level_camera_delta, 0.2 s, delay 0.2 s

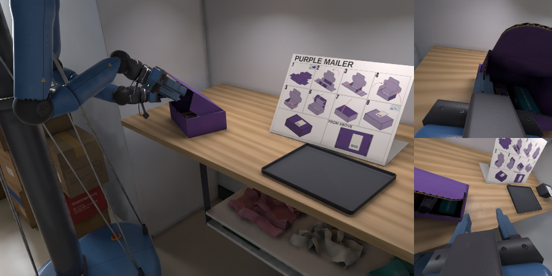R -131 367 1156, 79 60 11, 48 -50 -73, 58. L -178 445 1418, 91 16 38, 39 -4 -92, 2. Base. Camera 559, -4 43 90, 100 9 0

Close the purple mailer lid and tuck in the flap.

R513452523471460512500 L500500500500500500498 B500500500
